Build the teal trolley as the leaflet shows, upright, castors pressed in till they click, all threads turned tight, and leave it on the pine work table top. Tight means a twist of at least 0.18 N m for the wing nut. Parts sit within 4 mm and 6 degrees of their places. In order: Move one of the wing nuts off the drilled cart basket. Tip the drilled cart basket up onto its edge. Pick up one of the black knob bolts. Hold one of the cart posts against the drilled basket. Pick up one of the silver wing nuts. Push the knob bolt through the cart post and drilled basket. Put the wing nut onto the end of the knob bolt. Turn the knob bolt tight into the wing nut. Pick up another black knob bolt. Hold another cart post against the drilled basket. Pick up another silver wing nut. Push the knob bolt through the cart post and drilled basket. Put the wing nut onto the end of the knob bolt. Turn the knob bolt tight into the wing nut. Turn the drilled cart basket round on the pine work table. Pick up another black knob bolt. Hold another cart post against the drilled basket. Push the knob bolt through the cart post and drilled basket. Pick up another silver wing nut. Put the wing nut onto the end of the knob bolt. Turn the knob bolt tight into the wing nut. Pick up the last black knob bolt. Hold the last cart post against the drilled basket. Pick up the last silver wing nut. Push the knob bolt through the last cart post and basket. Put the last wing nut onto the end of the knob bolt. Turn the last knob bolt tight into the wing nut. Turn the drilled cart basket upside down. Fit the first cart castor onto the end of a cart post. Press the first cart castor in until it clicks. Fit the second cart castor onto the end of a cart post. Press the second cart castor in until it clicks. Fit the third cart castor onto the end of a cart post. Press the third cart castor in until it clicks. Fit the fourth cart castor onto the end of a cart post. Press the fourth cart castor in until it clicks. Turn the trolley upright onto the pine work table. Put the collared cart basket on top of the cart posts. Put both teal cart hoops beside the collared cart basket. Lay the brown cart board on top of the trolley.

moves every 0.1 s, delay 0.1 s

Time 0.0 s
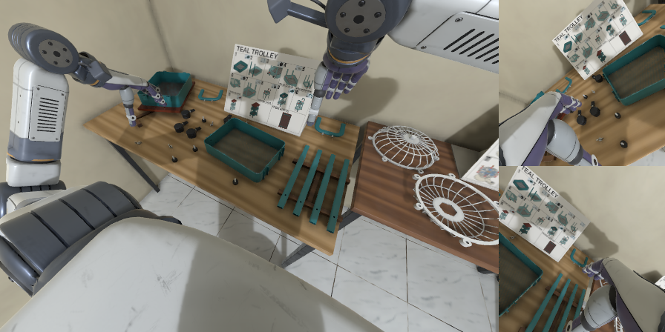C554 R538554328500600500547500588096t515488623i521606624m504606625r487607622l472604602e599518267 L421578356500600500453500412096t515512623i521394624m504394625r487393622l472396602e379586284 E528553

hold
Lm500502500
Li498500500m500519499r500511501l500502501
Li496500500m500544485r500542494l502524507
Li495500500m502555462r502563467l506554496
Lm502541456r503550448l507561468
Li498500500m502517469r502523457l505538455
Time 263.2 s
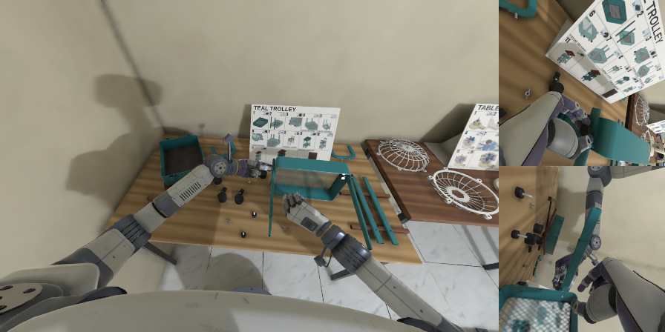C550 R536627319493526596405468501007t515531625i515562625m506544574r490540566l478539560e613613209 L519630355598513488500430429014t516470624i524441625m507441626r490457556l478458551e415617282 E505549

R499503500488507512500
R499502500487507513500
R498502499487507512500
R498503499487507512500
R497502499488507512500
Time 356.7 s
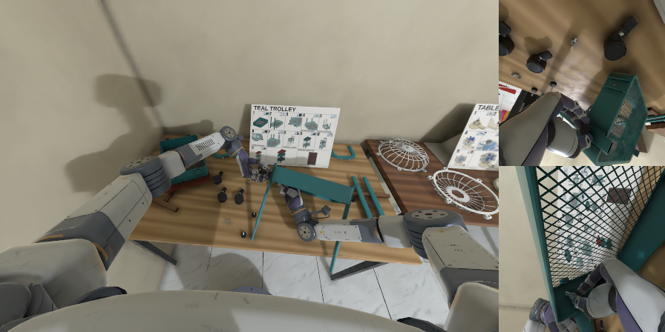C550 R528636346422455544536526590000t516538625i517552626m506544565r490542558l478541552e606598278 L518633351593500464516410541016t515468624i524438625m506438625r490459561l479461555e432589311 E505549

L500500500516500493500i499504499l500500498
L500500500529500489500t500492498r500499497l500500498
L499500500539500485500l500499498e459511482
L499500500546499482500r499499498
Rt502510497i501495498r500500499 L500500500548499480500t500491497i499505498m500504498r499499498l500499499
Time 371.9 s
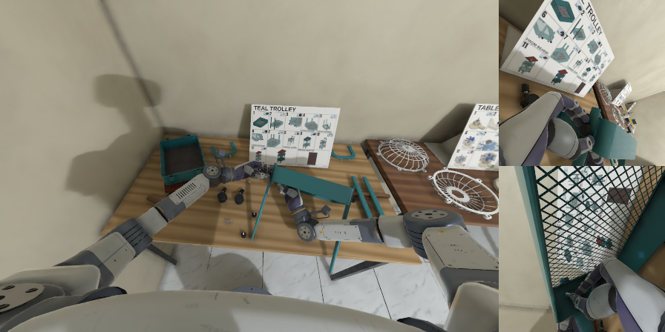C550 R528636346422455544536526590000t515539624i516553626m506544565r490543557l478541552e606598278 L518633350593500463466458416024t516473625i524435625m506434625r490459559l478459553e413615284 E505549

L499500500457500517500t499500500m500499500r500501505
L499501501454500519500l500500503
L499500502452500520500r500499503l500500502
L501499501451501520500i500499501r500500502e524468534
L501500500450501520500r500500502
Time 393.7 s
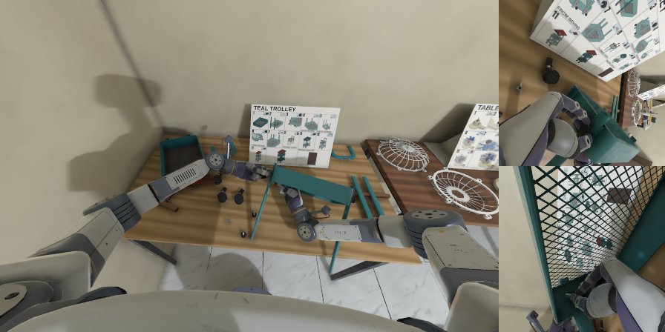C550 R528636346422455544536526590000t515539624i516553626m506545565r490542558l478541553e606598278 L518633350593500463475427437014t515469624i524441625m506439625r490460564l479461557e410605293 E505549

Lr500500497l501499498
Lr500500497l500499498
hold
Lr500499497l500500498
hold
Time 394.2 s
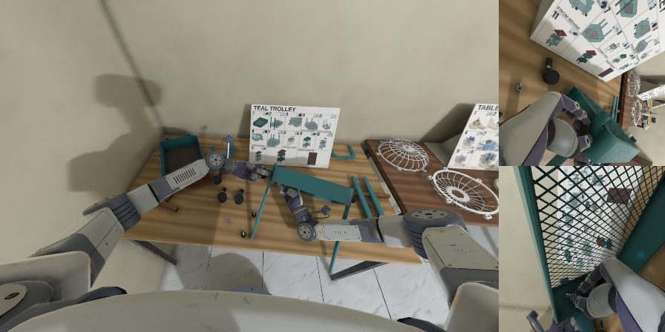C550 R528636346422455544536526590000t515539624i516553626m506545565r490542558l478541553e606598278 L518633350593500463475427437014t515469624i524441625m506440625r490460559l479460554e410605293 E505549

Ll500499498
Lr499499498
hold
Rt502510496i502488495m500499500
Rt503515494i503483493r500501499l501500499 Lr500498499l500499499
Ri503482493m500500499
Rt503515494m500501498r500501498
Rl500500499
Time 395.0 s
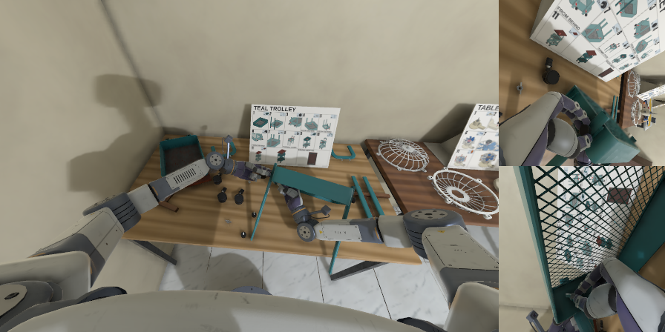C550 R528636346422455544536526590000t515540624i519552626m506545565r490543557l479541552e606598278 L518633350593500463475427437014t515469624i524441625m506440625r490457556l478458551e410605293 E505549

Rt503516493i500480491
R501499500501500500500t503520491i500476488
Rt504524489i502473486
R500500499499500500500t506528486i505470483
R500500499497500501500t507531484i506467481
R499500498494500502500t507533482i507466480e503496501
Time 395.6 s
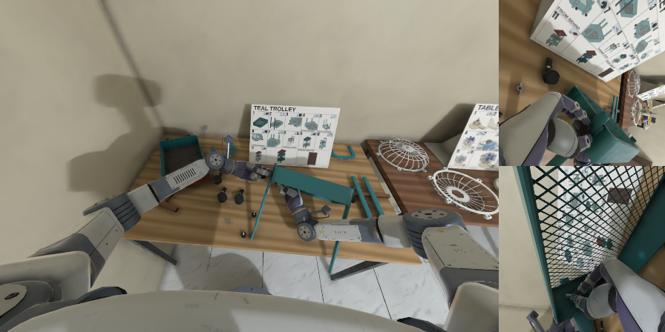C550 R528636346422455544536526590000t514540623i517551626m506545563r490543556l478541551e606598278 L518633350593500463475427437014t515469624i524441625m506440625r490457556l478458551e410605293 E505549

R499500497492500503500t508533482m500500499
R499500497490500504500
R499500497489500505500t508531483i507465479
R499500496489499505500 L500500501
R498500496488499504500
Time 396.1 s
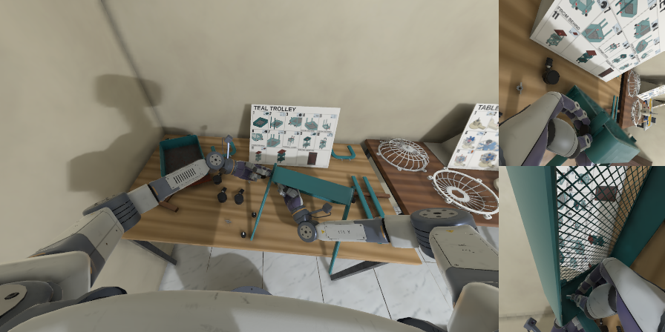C550 R528636345426458552533543584000t513542623i517552626m506545562r490543556l478541551e610594277 L518633350593500463475427437014t515469624i524441625m506440625r490457556l478458551e410605293 E505549

R498500495488500504500
R498500495488500504500 L500500502
R498499495489499505500
R498499495489499505500e506491500
R498499495489499504500t510530484 L500501503t502482494i499506498m500506497
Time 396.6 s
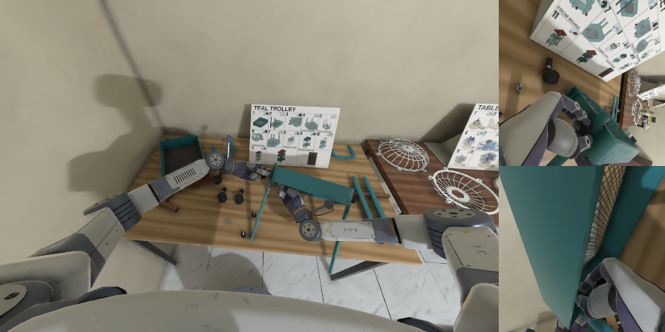C550 R528636345429463560529561573000t513542622i517552626m506545562r490543556l478541551e613592276 L518633350593500463475426437014t514470624i523442625m506440625r490457556l478458551e410605293 E505549

R498499495488499504500
R498498494488499505500 L500501503
R497498494489499505500
R497498495491499504500 L500501504
R498498495494499502500
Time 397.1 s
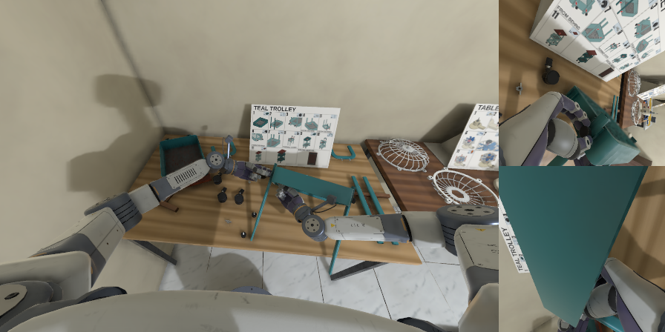C550 R527635344432470567523578559000t514543623i517553626m506545562r490543556l478541551e616587276 L518633350593500463475426437014t514471624i523444625m506441624r490457556l478458551e410605293 E505549

R498499496497499501500 Li500503499m500504498
Rt509528484i508463478
Lt503479494
hold
hold
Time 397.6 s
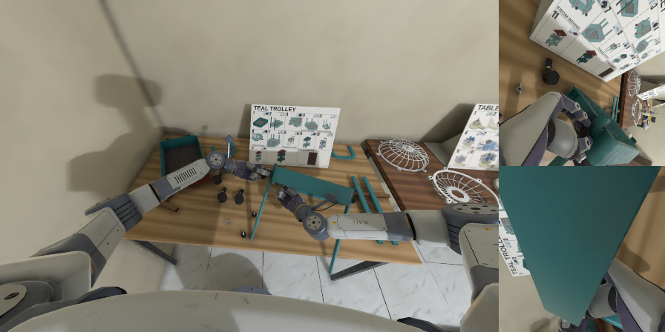C550 R527635343432473568522581554000t515543623i517553626m506545562r490543556l478541551e617586276 L518633351593500463475426437014t513472625i524445624m506442624r490457556l478458551e411605293 E505549

hold
R498499496499499501500
L500501503
R498499496498499501500
R498499495498499501500 L501501504t504479494m500503498
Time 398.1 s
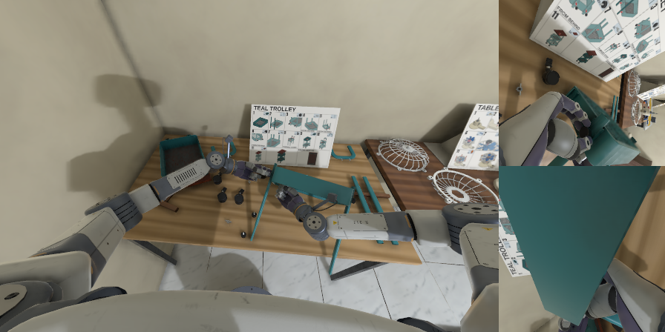C550 R527635343432473568521582553000t516543623i516553626m506545562r490543556l478541551e617586276 L518633351593500463475426437014t513472625i524445624m506442624r490457556l478458551e411605293 E505549

R498498495498499501500
R498498495498499501500 Li499501500
Rt506528485
R498499496499499501500 Lm500503499
hold
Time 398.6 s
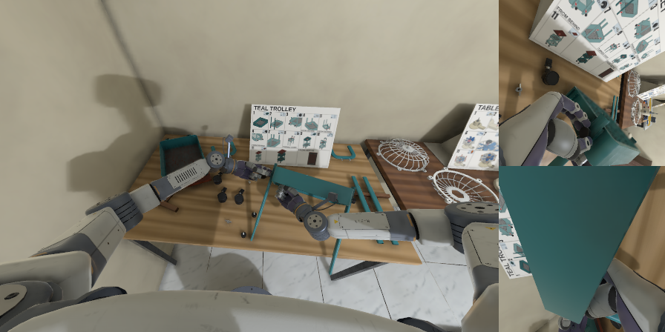C550 R527635343433475570521584550000t517542623i516553626m506545562r490543556l478541551e618584276 L519633351593500462475427437015t513473625i523445625m506442624r490457556l478458551e411605293 E505549

hold
L501502504
hold
R498499495
Lt505477493m500502499
R497499494 L501502504
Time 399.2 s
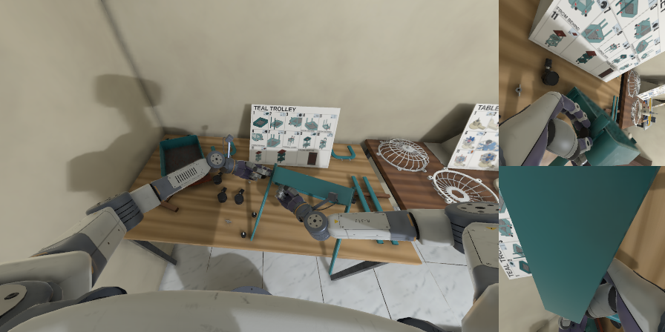C550 R527635343433475570520584550000t517542623i516554626m506545562r490543556l478541551e618584276 L519633351593500462475427437015t513474625i523445625m506442624r490457556l478458551e411605293 E505549

R497498494
Li499504498
Rt505527486i509462477 L500502504m500501500
Lt506476493i500503499
Li500501499
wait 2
R497499495501499500500 L500502503i500501500
R497499496502499500500 L499501502
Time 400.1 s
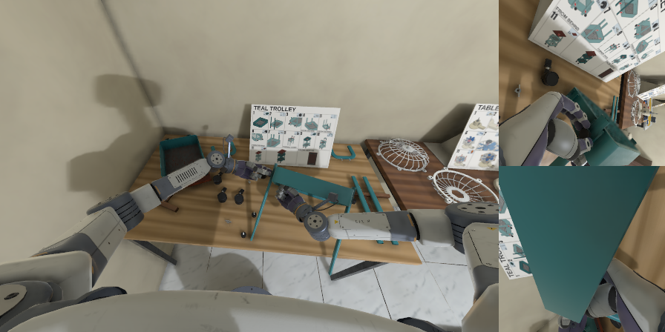C550 R527635342433475570520584550000t517543623i516554626m506545562r490543556l478541551e618584276 L519633351593500462475427437015t513475625i522447623m506443624r490457556l478458551e412605293 E505549

R498500497503498499500 L499501501t507476493
R499501499504498499500 L499500500
R499501500505499499500t504528485i509462477 L498500499
R500501501505500498500 L498500499t506476493i499503499
R500502502505500498500 L499500499t505478493i499505498
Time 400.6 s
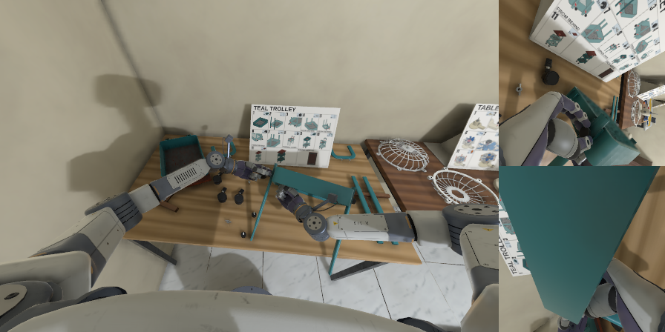C550 R527635343432472568522581555000t517541623i516552626m506545562r490543556l478541551e617586275 L518633351593500463475427437014t514472625i523445624m506440625r490457556l478458551e410605293 E505549

R500502503505499498500 L499501499m500505498
R501502503t503524489i506470484r499501499l500501499 L499501499t504481493i499507497
R501501503502500499500t501518493i504479490m500500499 Li498508497
Rt502519493
Rt503523490i505477488
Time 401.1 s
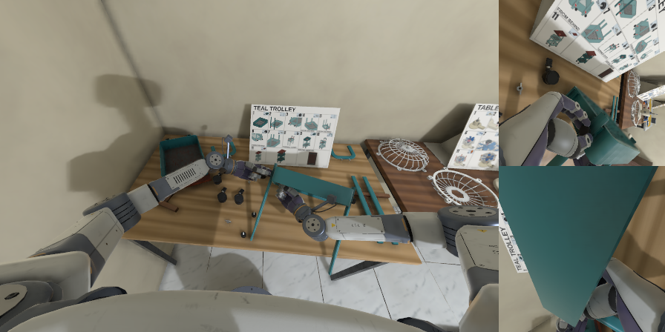C550 R527636344431470566524577560000t516538624i517550625m506545562r490544556l478542550e616588276 L518633351593501463475427436013t516469624i524444625m506439625r490457556l478458551e410605293 E505549

Rt503527488i505474486m500500501
R500500502t503531485i506471483
Rt504535482i507467480 Lt502482494m500507497
R500500502502500499500
R500500502503500499500
R501500501505500498500i507467479
R501499501508501497500
R500499501509501496500
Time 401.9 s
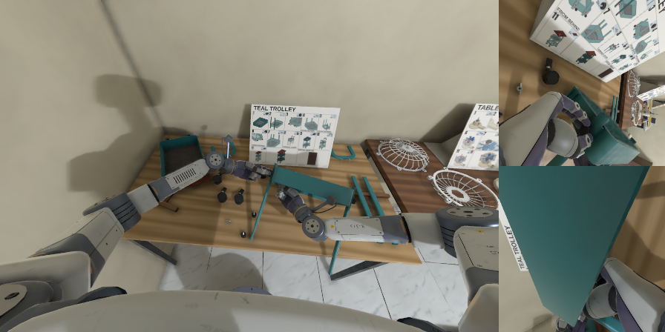C550 R527636344430468564525573564000t516538624i517550625m506545563r489544555l478542550e616589275 L518633351593501463475427436013t516469624i523443625m506439625r490457556l478458551e410605293 E505549

R500498500509500496500e496503503
R500497499507500498500 L499502500
R500497499504500499500
R500496499 L499502500
R500496499t502532483i508464477 L499503501
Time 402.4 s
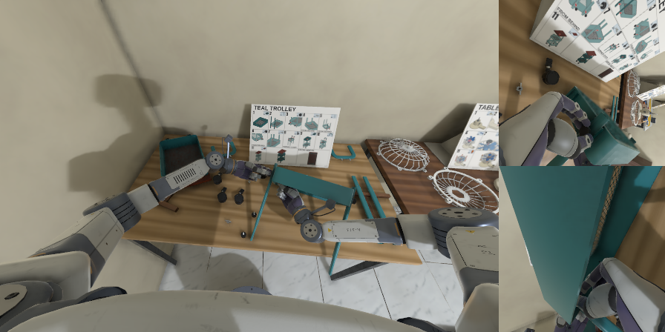C550 R528635343428464560529563572000t517540624i517552626m506545563r489544555l478542550e614590276 L518633350593500463475427437013t516470624i523444625m506439625r490457556l478458551e410605292 E505549

R500495499
R499495499 L499504501t501480494m500504498
R499494498 L500504501
Rt502530484
R499494499 L499504501500500500500
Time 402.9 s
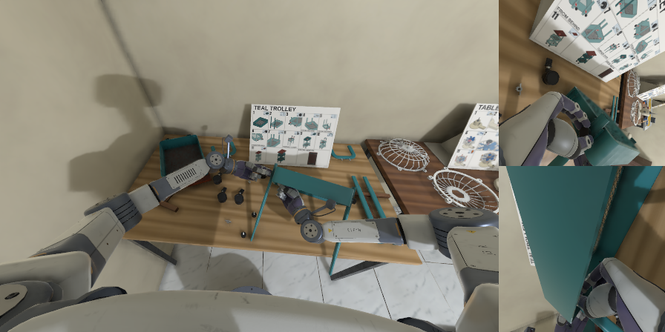C550 R528635343428465560529563572000t517541623i516553626m506545563r489544555l478542550e614590275 L518633351593500463475427437014t516472625i523446624m506441624r490457556l478458551e410605293 E505549

hold
Li499505498m500502500
hold
Rt502528485
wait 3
L499503500
R499496500 L499502500
R499497500 L499502499
R499498501 L499501499
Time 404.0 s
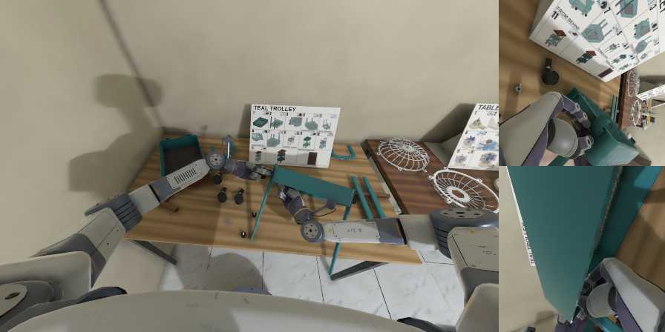C550 R528635343428465560529563572000t516541623i516553626m506545563r489544555l478542550e614590275 L518633351593500463475427437013t515471625i523446624m506440625r490457556l478458551e410606292 E505549

R500498501 L499501499
R500498501 L499501499
R500498501501500500500 L499501499
Lt501480493i499507497m500505498
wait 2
Rt500516494i504479491 Lt500490497i499504499m500503499
Rt501500500i500499500 Lt500501500i499500500m499500500
Rt500498500i500502500 Lt500502500i500498500m500498500
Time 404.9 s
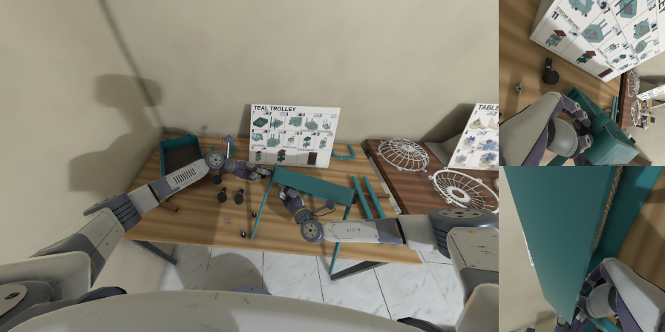C550 R528635343428464560529563572000t516540624i516553626m506545563r489544555l478542550e614591275 L518633350593500463475427437014t516470625i524444625m507439626r490457556l478458551e410605292 E505549

Rt500496500i499503500 Lt500504500i500496500m500496500
Rt500491500i499509499m500499503r500499502l500499501 Lt500509500i501487501m500490500r500501502l500501501
Rt499492500i499511498m500499506r501497504l501498505 Lt499509499i501485500r500504503l501502505
Rt499496500i499511496m500499504r500498507l500498504 Lt499504500i500486500r500501505l500501503
Ri499507498m500498505r500500504l501498505 L500499500t500499500i499495500r500501504l501502505
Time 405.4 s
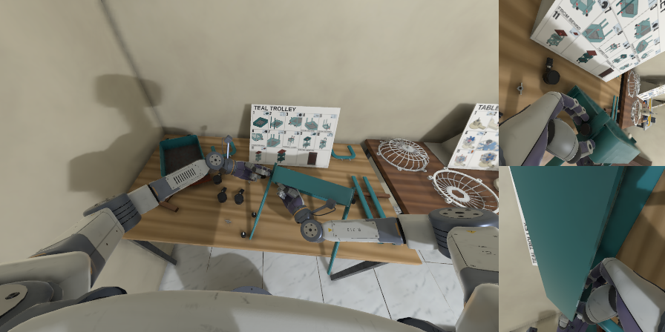C550 R528634343429463560529562573007t516531624i515562625m506544567r490541558l478541553e614590276 L518633350593500463475427437036t515480624i524430625m506429626r490459558l478459554e410606292 E505549

Ri500500501m500498504r500500502l500500503 Li499501500r500499505l500500503
Ri500496502m500499504r500500502l500501503 Lt500498500r500501505l500500503
Rl500500502 Li500502500l500500502
Rm500500502r500500502 Lr500500502
Rm500501502r500500502 Lr500500501
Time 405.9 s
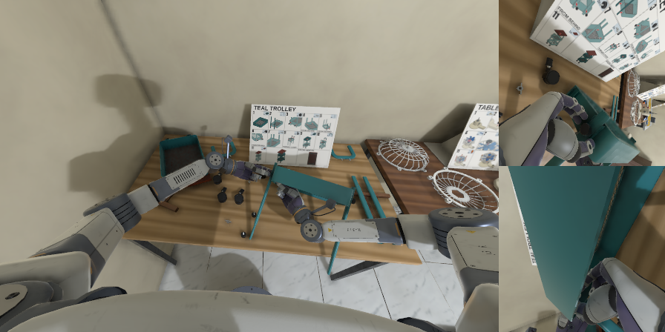C550 R528634343428464560529562573006t515531624i515563626m507542572r490541564l478540558e614590276 L518633350593500463475427437035t515478625i524429625m506428626r490460565l478460558e410605292 E505549

Rl501500501 Ll501500501
hold
Rm500501501r500499501l501500501 Ll500501501
hold
R501501499r500499501 L499500500
R503501498 L496500502
R506501496 L491500504l501500500
R506502492 L485500506
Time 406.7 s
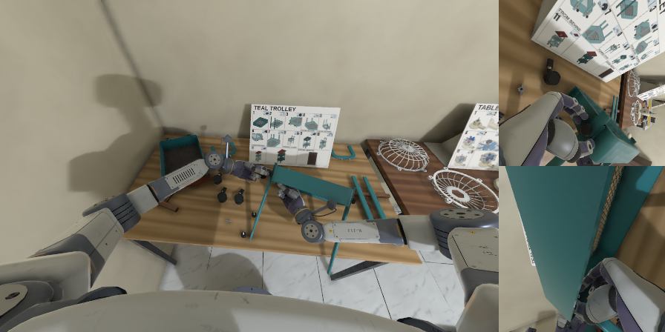C550 R529635343429464560529562573007t515531624i515563625m507544574r490540566l479540560e614590275 L517633351593500463475427437035t515478625i524429625m506428626r490460566l478461560e410605292 E505549

R506503487 L481500507
R503504481 L479500508
R500506476 L480500508
R497507472e501506493 L483500507
R496507472 L489500504
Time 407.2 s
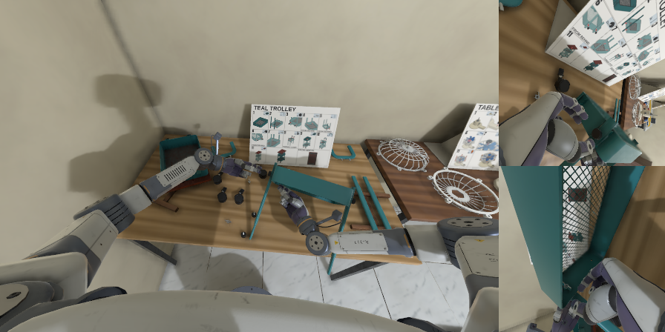C550 R530637333428464560529563572007t515531624i515563625m507544574r490540566l479540560e617592271 L506633355593500463475427437035t515478625i524429625m506428626r490460566l479461560e406605291 E505549

R496505477 L494500503
R498505483
R499502491
R500501496
hold
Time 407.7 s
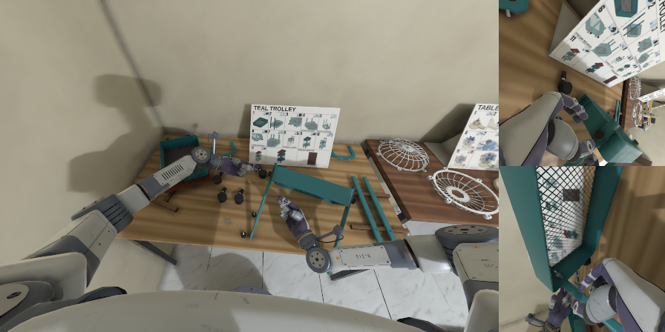C550 R529639323428464560529562573007t515531624i515563625m507544574r490540566l479540560e617595268 L504633356593500463475427437035t515478625i524429625m506428626r490460566l479461560e405604291 E505549

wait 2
Rt500499501i500502501m499500501
Rt499490502i500513502m499501509
Rt499475502i503527502m498511532
Rt500464499i506533499m498541547
Rt501468497i507526497m500554539
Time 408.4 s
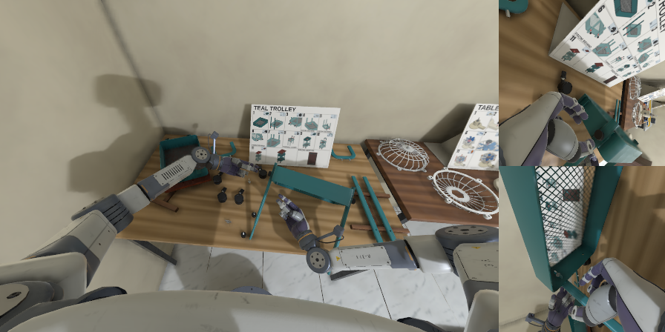C550 R529640323428464560529562573036t514515626i517583628m505548597r490540566l479540560e617595268 L504633356593500463475427437035t515478625i524429625m506428626r490460566l479461560e405604291 E505549

Rt501479497i506517497m502547518
Rm502526502
Rm501512499
hold
R500500500500501501500t499512501i500485501m500489499 L496498498500499499500
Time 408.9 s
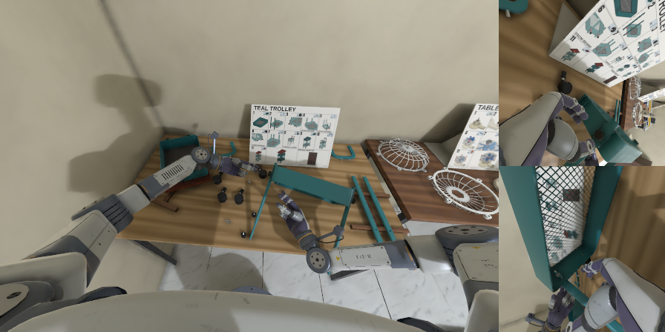C550 R529640323428464560529562573096t515488623i524606624m506606626r490540566l479540560e617595268 L504633356593500463475427437035t515478625i524429625m506428626r490460566l479461560e405604291 E505549

R501500499500502502500t500517501m500488499 L490496496500497498500
R503499497500505504500t500515501i500488500m500489500 L479491493500494496500e477498483
R504498496500508507500t500513500i500489500m500488500 L469486487501491492500e467498472
R505498495499510509500t500514500i500488500m500488500 L462481482504489490500
R507498495499511511500t500514500i500488500m500488500 L460478477507489490500
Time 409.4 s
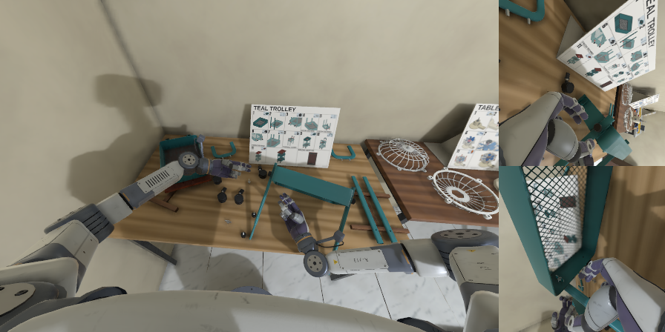C550 R531639322437459566530565570064t515508624i524585626m506588625r490540566l479540560e616597266 L494628352596493473476430433035t515478625i524429625m506428626r490460566l479461560e396604283 E505549

R508497495499512512500t500511500i500488500m500488500 L460476473509489491500
R508497495499513511500t500509500i500489500m500488500 L462477470511491492500
R507498495499513511500t500507500i500495500m500490500 L461480470512493493500
R507498495500512512500t500502500i500496500m500495500e490513497 L458484471512494495500
R507497496500513512500t500499500i500499500m501500500e490512498 L454488474511495497500
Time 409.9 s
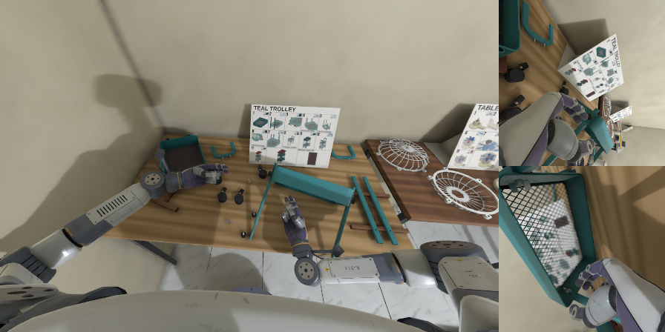C550 R537637320467449579530574561031t515524624i524570626m506570625r490540566l479540560e612606263 L470615336598483488481449416035t515478625i524429625m506428626r490460566l479461560e376601251 E505549

R507496496499513512500t500504499i500496499m500498499r500500499l500500499 L450491478509496499500
R507497495499513512500t500502500i500499500m500498500r500501500l500499500 L447495482508497501500e494495457
R507497495499512511500t500505499i500497499m500497499r500500499 L446500486507497504500e497496462
R507497496499512511500t501510498i499495499m500495499r500500497l500500498 L449503488506498506500e498496469
R507497497499513512500t500499500i500501500m500500501r500500501l501500500 L455504490506499508500e501498476
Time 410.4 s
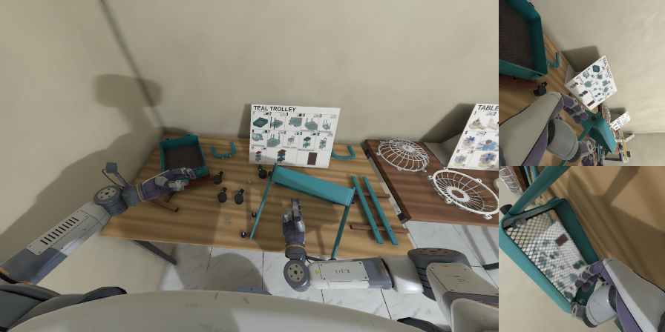C550 R541635318494446584528580553025t515527624i524566625m506568624r490540565l479539559e608611261 L445613328599488492488460409035t515478625i524429625m506428626r490460566l479461560e372597232 E505549

R507497497499513512500m500502501r500500501l500500501 L464504492505500508500
R507496496499513511500r500500502 L476504494504500506500
R506496497500512510500e491513488 L488503497503500503500
R507495500500510510500e493514483 L495502499
R508494503500508508500e496510486
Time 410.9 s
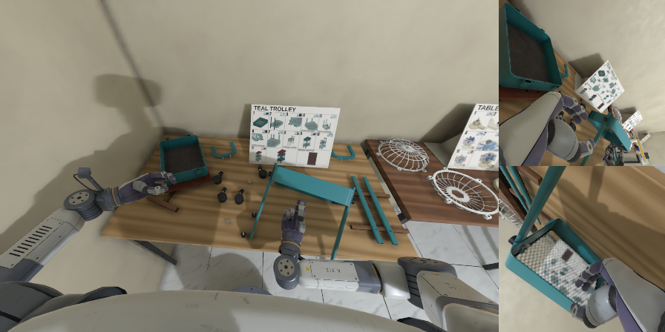C550 R546633316525449583522586546028t515526624i524568625m506569625r490540566l478539560e603617257 L431615324600500492493466406035t515478625i524429625m506428626r490460566l479461560e372595224 E505549

R506494506500505505500e497505492
R505495507500503503500e499501496
R503496506 L500500500
R502497504
hold
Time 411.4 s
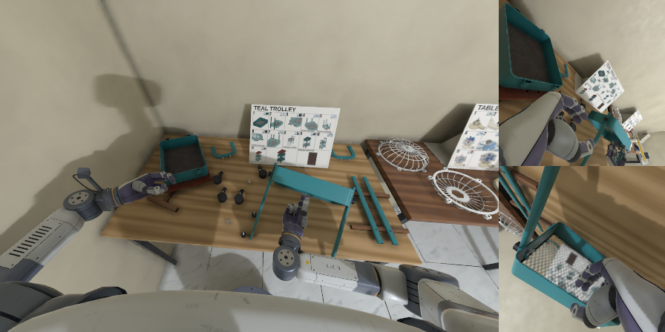C550 R550631319535452580519588545028t515525624i524568625m506569625r490540566l478539560e602619253 L431615324600499492493466406035t515478625i524429625m506428626r490460566l479461560e372596224 E505549

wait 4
L500501500
hold
hold
hold
R501499502
R502498505
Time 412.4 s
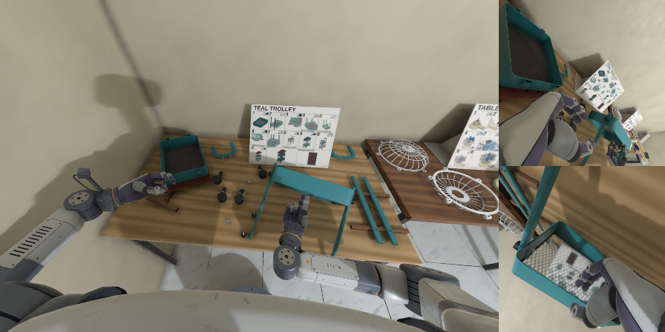C550 R550630319534452580519588545028t515525624i524568625m506569625r490540566l478539560e602619253 L431615324600499492493466406035t515478625i524429625m506428626r490460566l479461560e372596224 E505549

R503496508
R504494510
R505493512
R505494511
R504495508
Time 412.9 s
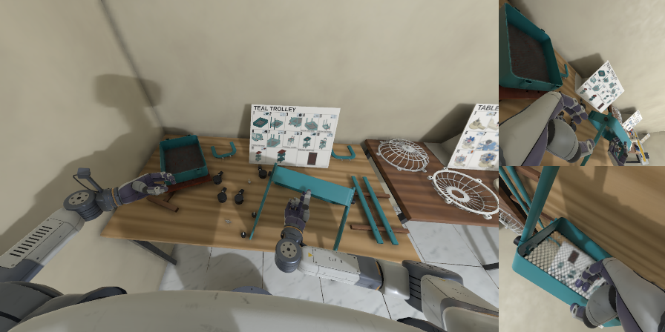C550 R552628325534452580519588545028t515525624i524568625m506569625r490540566l478539560e604617255 L431615324600499492493466406035t515478625i524429625m506428626r490460566l479461560e372596224 E505549

R503496506
hold
hold
hold
Rt500504500i500496500m500495500
hold
